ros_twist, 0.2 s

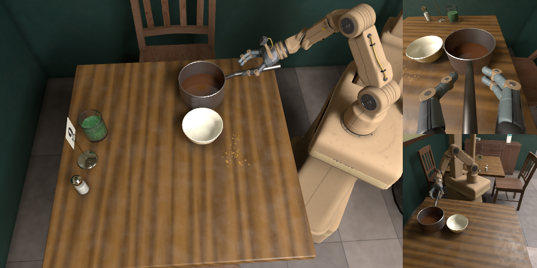R 63 -428 123, 56 -68 -47, -77 -63 0, 40, tips 0 -27 122, 10 27 123, -10 27 123. Camera 857 -145 1032, -45 -26 -86, -50 86 0

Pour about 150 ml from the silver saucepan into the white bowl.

twist: {linear: {x: 0.000, y: 0.000, z: 0.000}, angular: {x: 0.00, y: 0.00, z: 0.00}}
gripper: {position: 0.039}
thumb: {thumb_x: 0.000, thumb_y: 0.009, thumb_z: -0.001}
index: {index_x: 0.000, index_y: 0.000, index_z: 0.000}
middle: {middle_x: 0.000, middle_y: 0.000, middle_z: 0.000}
